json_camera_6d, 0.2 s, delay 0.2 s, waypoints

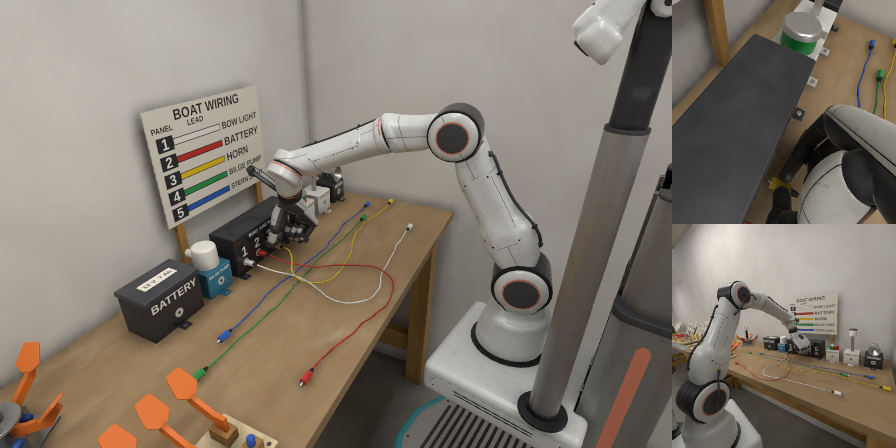R -172 70 1202, -37 89 27, 45 -9 89, 0, tips 25 50 155, 26 77 157, 10 64 89, -14 61 80, -31 59 73. Base. Camera 1459, -3 -89 -46
{"arm": {"position": [-0.172, 0.070, 1.202], "rotation": [-0.815, -0.449, 0.366, 0.448, -0.089, 0.890], "gripper": 0.000, "thumb": [0.025, 0.050, 0.155], "index": [0.026, 0.077, 0.157], "middle": [0.010, 0.064, 0.089], "ring": [-0.014, 0.061, 0.080], "little": [-0.031, 0.059, 0.073]}, "base": [0.000, 0.000, 0.000]}

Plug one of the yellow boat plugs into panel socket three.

{"arm": {"position": [-0.178, 0.068, 1.205], "rotation": [-0.809, -0.458, 0.368, 0.453, -0.087, 0.887], "gripper": 0.000, "thumb": [0.027, 0.067, 0.147], "index": [0.030, 0.060, 0.146], "middle": [0.010, 0.064, 0.089], "ring": [-0.015, 0.061, 0.080], "little": [-0.031, 0.059, 0.072]}, "base": [0.000, 0.000, 0.000]}
